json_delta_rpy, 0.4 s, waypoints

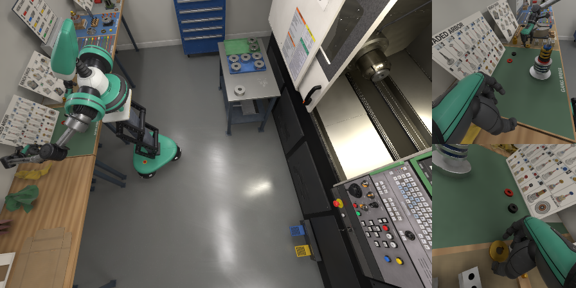R 502 -302 24, -12 7 -99, 58 82 -1, 33, tips 15 13 125, 15 80 126, 6 43 75, -10 40 66, -21 39 59. L 497 273 201, -41 -28 -87, -57 82 1, 35, tips 15 -13 125, 15 -81 125, 7 -44 74, -10 -41 66, -21 -39 60. Base. Camera -684 943 1361, -4 -43 -90, -99 13 -2

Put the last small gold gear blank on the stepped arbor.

{"right": {"position": {"x": 0.1, "y": 0.6, "z": -7.0}, "rotation": {"roll": -0.1, "pitch": -0.1, "yaw": 0.0}, "thumb": {"thumb_x": 0.1, "thumb_y": 0.1, "thumb_z": 0.0}, "index": {"index_x": 0.2, "index_y": 0.1, "index_z": 0.1}, "middle": {"middle_x": 0.0, "middle_y": 0.6, "middle_z": -0.5}, "little": {"little_x": 0.2, "little_y": -0.1, "little_z": 0.0}}, "left": {"position": {"x": -0.1, "y": -0.1, "z": 0.2}, "thumb": {"thumb_x": 0.0, "thumb_y": -0.2, "thumb_z": 0.0}, "index": {"index_x": -0.1, "index_y": -0.3, "index_z": 0.0}, "middle": {"middle_x": 0.0, "middle_y": 0.0, "middle_z": 0.1}, "ring": {"ring_x": 0.0, "ring_y": -0.1, "ring_z": 0.0}, "little": {"little_x": 0.3, "little_y": 0.1, "little_z": 0.0}}}
